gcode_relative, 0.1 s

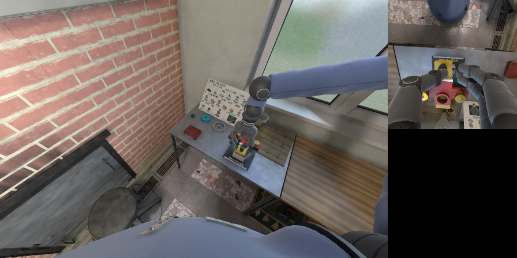R 565 -247 1027, -1 -2 -100, 55 83 -2, 21, tips 0 -21 174, 15 23 178, -15 23 178. Base. Head 2 50. Camera 129 -3 1671, 64 3 -77, 4 -100 0

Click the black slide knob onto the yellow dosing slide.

G91 G1 X0.0 Y0.0 Z0.0 A0.0 B0.0 C0.0 S29.9
M100 (thumb) 0.0 -1.5 1.2
